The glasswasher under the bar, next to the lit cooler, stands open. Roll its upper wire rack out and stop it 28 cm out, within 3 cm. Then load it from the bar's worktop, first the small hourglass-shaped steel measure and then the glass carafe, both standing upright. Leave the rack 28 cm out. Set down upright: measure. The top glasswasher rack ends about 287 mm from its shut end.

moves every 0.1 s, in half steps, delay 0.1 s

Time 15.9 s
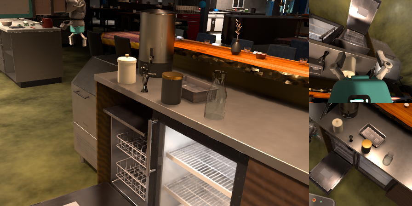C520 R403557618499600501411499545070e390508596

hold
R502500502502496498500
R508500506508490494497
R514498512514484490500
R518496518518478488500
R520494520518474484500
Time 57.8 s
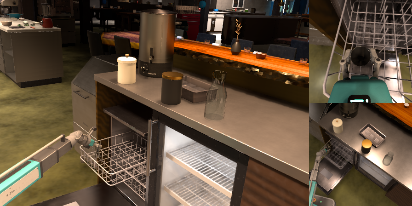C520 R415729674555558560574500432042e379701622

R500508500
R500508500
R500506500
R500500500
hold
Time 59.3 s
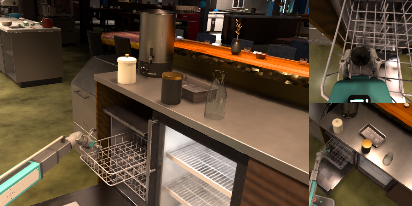C520 R415731674555558560574500432043e379702622

hold
hold
hold
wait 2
R500498500
R500494500
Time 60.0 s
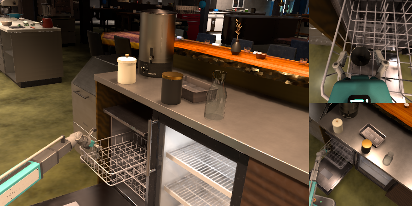C520 R415731674555558560574500432063e379702622

R500486500e500486500
R500476500e500478500
R500470500e500470500
R500462500e500464500
R500454500e500458498
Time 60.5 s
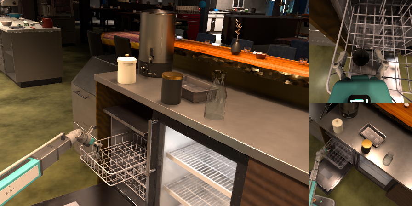C520 R415725674555558560574500432063e379698622

R500448500e498456498
R500442500e496456496
R500444500e498456496
R500446498e498456498
R500450500e500456500
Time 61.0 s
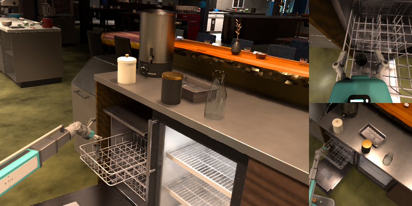C520 R415712674556556561574500432063e378686621

R500448500e500456500
R500448500e500456500
R500448500e500456498
R500448500e500456500
R500448500e500456500
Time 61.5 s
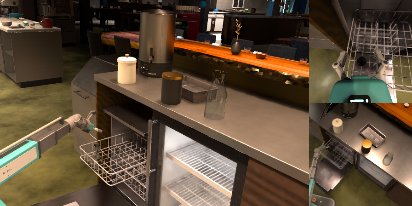C520 R415700674556556561574500432063e378673621

R500448500e500456498
R500448500e500456500
R500450500e500456500
R500450500e500456500
R500450500e500456500
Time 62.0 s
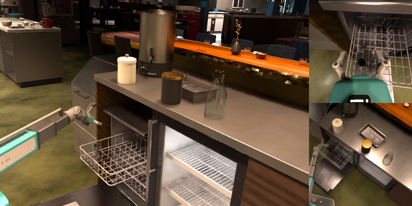C520 R415687674556557561574500432063e378661621

R500446500e498456498
R500446500e500456498
R500450500e500456498
R500450500e500456500
R500448500e500456498
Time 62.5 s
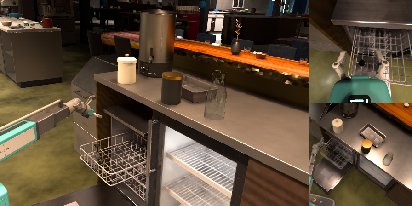C520 R415675674556557561574500432063e378648621

R500448498e500456498
R500448500e500456498
R500448500e500456500
R500450500e500456500
R500452500e500456500
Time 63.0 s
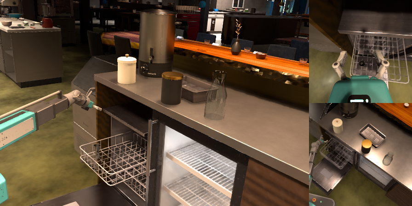C520 R415662674556556561574500432063e378636621

R500456500e502456502
R500464500e502460502
R500474500e502472502
R500484500e500484500
hold
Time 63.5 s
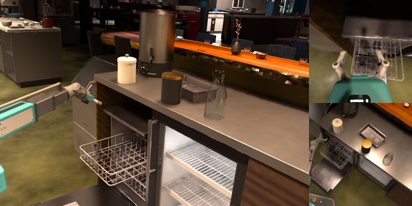C520 R415653674555558560574500432063e379625622

hold
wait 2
R500498500
R500496500
R500488500e500490500
R500480500e500482500
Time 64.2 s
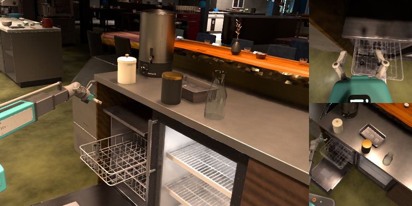C520 R415652674555558560574500432063e379624622

R500474500e500474500
R500466500e500466500
R500458500e500460500
R500452500e498456498
R500446500e498456496
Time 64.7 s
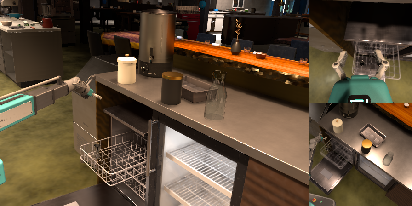C520 R415643674555558560574500432063e379616622

R500442500e496456496
R500444498e498456496
R500448498e498456498
R500448500e500456500
R500448500e500456500
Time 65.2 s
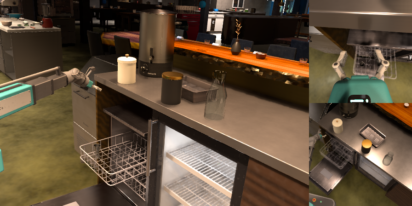C520 R415630674556556561574500432063e378603621

R500448500e500456500
R500448500e500456500
R500450500e500456500
R500448500e500456500
R500448500e500456500
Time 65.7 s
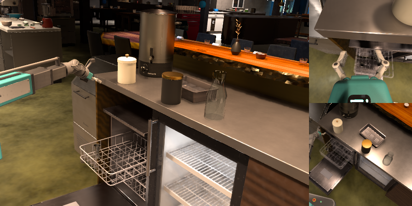C520 R415617674556557561574500432063e378591621

R500448500e498456500
R500448500e498456500
R500448500e500456500
R500448500e500456498
R500448500e500456500
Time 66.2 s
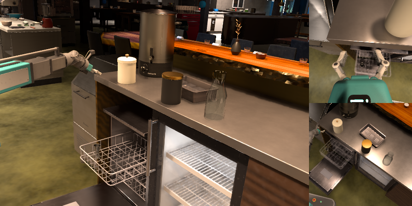C520 R415605674556556561574500432063e378578621

R500450500e500456500
R500448500e500456498
R500448500e498456498
R500448498e498456498
R500450500e500456500
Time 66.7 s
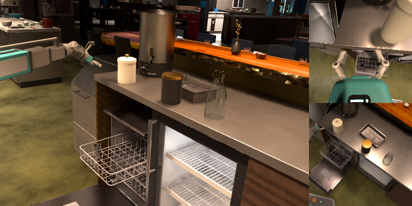C520 R415592674556556561574500432063e378566621

R500448500e500456500
R500450500e500456500
R500450500e500456500
R500452500e500456500
R500458500e502456502
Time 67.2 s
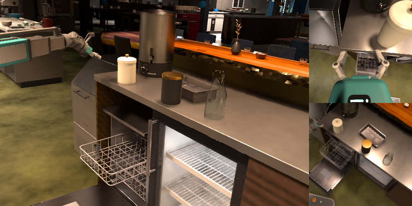C520 R415580674556557561574500432063e378553621

R500468500e502464502
R500478500e500478500
R500488500e500490500
hold
hold
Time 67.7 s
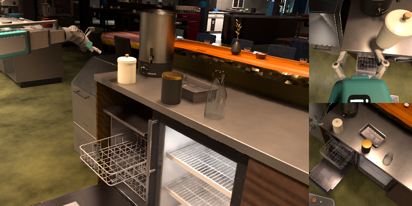C520 R415574674555558560574500432063e379545622

R516500484500502500500
R536498464502506498500
R560494442504510498500
R576492428504512496500
R582492422502512496500
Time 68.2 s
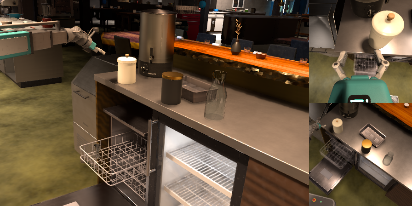C520 R424573665559556558570500429063e384546616

R582492422502512496500
R580492424502514496500
R580492422504514496503
R582490422504514496500
R582490422502514496500
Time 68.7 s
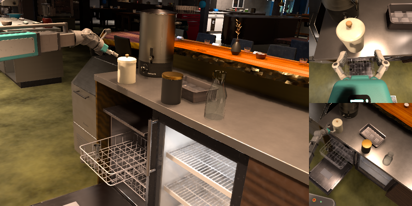C520 R447571643567552552561500421065e398546599

R580492424502512496500
R580492422502512496500
R582492422502514496500
R582492424502514494500
R582492424502514494500
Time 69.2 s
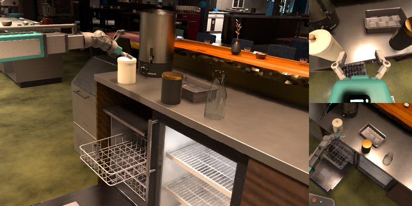C520 R469569622575549545551500414066e414545584

R580492422502514496500
R580492422502514496500
R580492422502514494500
R582492422502514494500
R582492422502512494500
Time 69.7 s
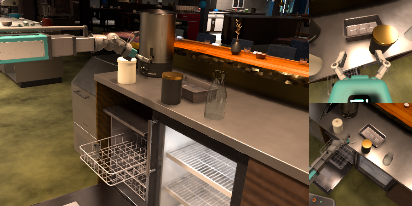C520 R491567601582545536540500408066e430545569

R580492424502512494500
R580492424502514494500
R580492424502514494500
R582492422502514494503
R582492422502514494500
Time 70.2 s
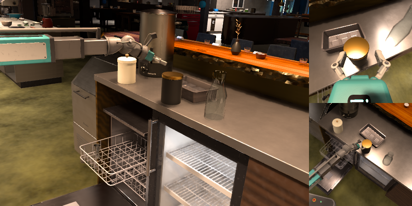C520 R513565579587540527529500404066e447545556

R580492422500514494500
R580492422500514494500
R580492422502512494500
R580492422502512494500
R580492424500514494500
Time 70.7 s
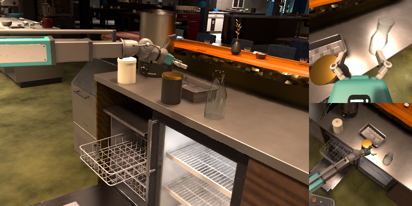C520 R535563558592536517518500402069e465545542

R570494434500512496500
R558494444500510496500
R544494456500508496500
R532496470500506498500
R516498484
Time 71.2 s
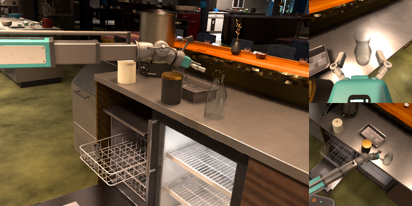C520 R551561542594533508509500400069e481545532

hold
hold
hold
R508508502500500504500
R516516504500500510500
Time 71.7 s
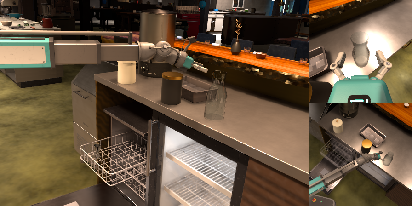C520 R552561541594533507508500400069e483545531

R526528506498500516500
R534534506498500522500
R544534506498500524500
R548532506498500522500
R546526504498500516500
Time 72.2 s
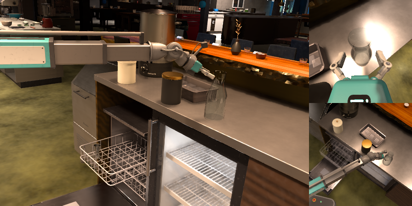C520 R562569543587549507508500400069e493545533

R540518502500500512500
R530512500500500510500
R520508500
R510504502500500502500
hold
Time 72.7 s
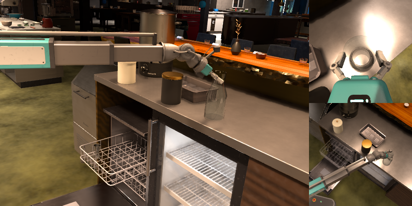C520 R570573543582557507508500400069e506546534

hold
R498498500500500500460
R500498500500500500460
R500500500500500502460
R500500500500500502460
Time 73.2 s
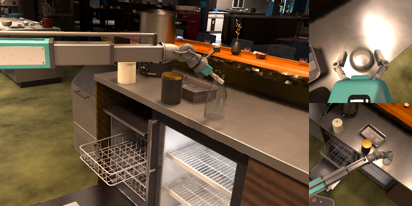C520 R570573543582557507508500400060e506546534

R500498500500500500460
R500498500500500500490
R500500500500500500490
R498500498500500500490
hold
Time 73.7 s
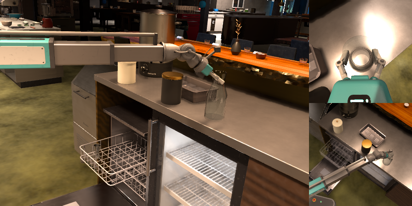C520 R570573543582557507508500400054e506545534

hold
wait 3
R484488500500500492500
R462478500500500484500
R432474504502498482500
R410474508502496484500
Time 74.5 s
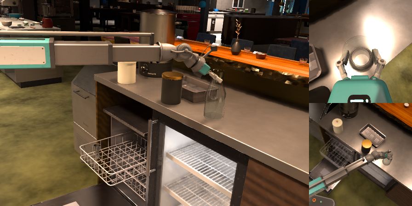C520 R566571543585553507508500400054e501545534

R398480512502494488500
R394488516500492492500
R396494518500492496500
R398496520500492498500
R398496522500492498500
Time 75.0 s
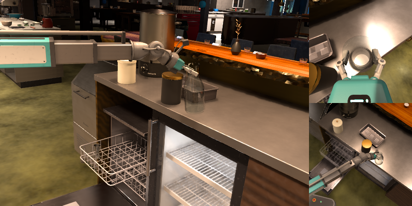C520 R540567547589544512513500401054e473545534

R398498522500492500500
R400500528500490500500
R402502534500490502500
R404502542500490502500
R406502546500488502500
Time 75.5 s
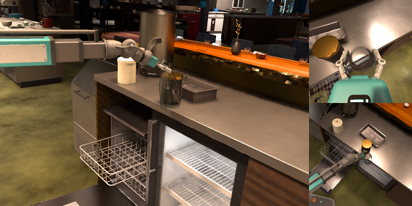C520 R512567554588544519522500402054e447545536

R412504554500486502500
R416504560500486504500
R420506568498486504500
R422506572498484504500
R428506578498484504500
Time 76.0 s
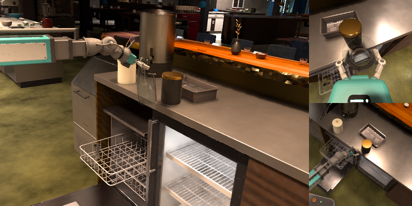C520 R488568570584547529533500406054e426545543

R434508582498484506500
R438508586498482506500
R442508588498482506500
R444508590498482506500
R444508590496482506500
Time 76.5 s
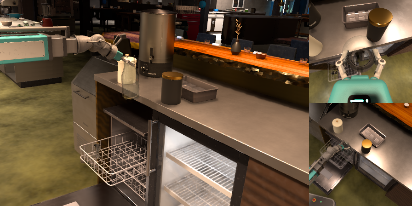C520 R470570592576551540547500412054e414545557

R444508590496484506500
R446508588498484506500
R450506580498484504500
R458506566498486504500
R470504550498490504500
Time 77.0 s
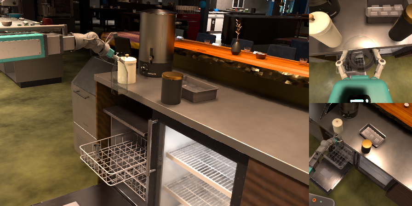C520 R455572616567556549559500420054e406545573

R480502536498494502500
R490500518
R496500504500498500500
hold
hold
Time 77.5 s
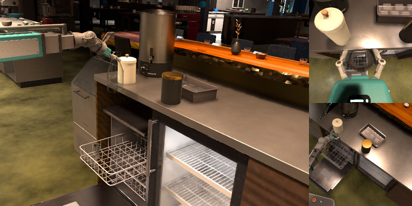C520 R450573624563557552564500423054e404545579

hold
R500502500
R500508500e500510500
R500516500e500516500
R498522500e500524500
